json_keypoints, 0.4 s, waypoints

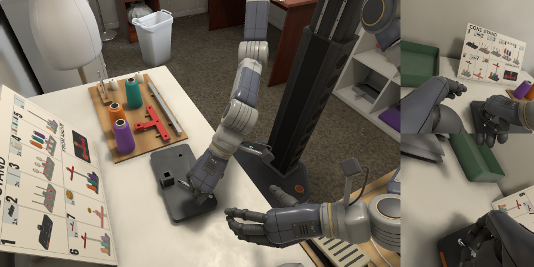R 593 165 38, 6 -16 -99, 93 36 0, 0, tips 18 36 106, 19 54 108, 7 44 66, -10 42 59, -22 41 53. L 573 298 170, -9 -82 -57, -99 11 0, 96, tips 15 12 123, 21 -106 124, 4 -106 125, -13 -107 122, -28 -104 102. Base. Camera 843 442 663, -44 -53 -72, -79 61 3
{"right": {"points": [585.9, 184.5, 156.6, 584.2, 161.7, 38.3, 602.8, 168.9, 38.4], "thumb": [17.8, 35.9, 106.5], "index": [18.7, 54.5, 107.9], "middle": [6.7, 43.7, 66.0], "ring": [-10.4, 41.7, 58.9], "little": [-21.7, 40.8, 53.1]}, "left": {"points": [583.2, 396.0, 238.7, 515.2, 304.0, 170.2, 630.6, 291.8, 170.4], "thumb": [15.0, 12.0, 123.1], "index": [21.1, -105.7, 124.2], "middle": [4.0, -106.2, 125.3], "ring": [-12.5, -106.9, 121.6], "little": [-28.1, -104.4, 102.2]}, "base": [0.0, 0.0, 0.000]}

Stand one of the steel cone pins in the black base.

{"right": {"points": [586.0, 184.6, 160.4, 584.2, 161.7, 42.1, 603.2, 169.1, 42.2], "thumb": [18.0, 39.9, 104.6], "index": [19.1, 50.5, 105.8], "middle": [6.7, 43.7, 65.9], "ring": [-9.7, 41.2, 59.7], "little": [-20.8, 40.8, 53.5]}, "left": {"points": [583.1, 395.8, 238.7, 515.2, 303.9, 170.2, 630.5, 291.7, 170.3]}, "base": [-0.1, 0.0, 0.000]}
